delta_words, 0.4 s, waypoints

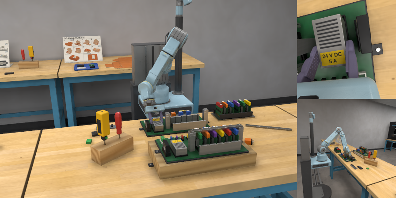R 9 639 1439, 13 81 -56, -98 1 -22, 47. Base. Camera 686, -1 33 94, 100 2 0

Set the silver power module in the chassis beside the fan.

R left 1 up 6 away 1 tipleft 1 close 9 B500500500
